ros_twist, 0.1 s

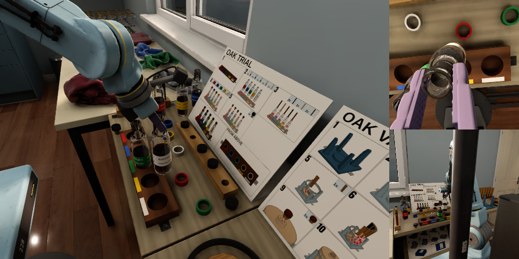R 550 -60 199, 43 3 -90, 8 -100 1, 25. Base. Camera 460 -444 477, 33 73 -60, 91 -41 1

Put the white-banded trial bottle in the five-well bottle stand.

twist: {linear: {x: -0.092, y: -0.201, z: -0.001}, angular: {x: 0.00, y: 0.02, z: -0.15}}
gripper: {position: 0.000}
cmd_vel: {linear: {x: 0.000, y: 0.000}, angular: {z: 0.00}}
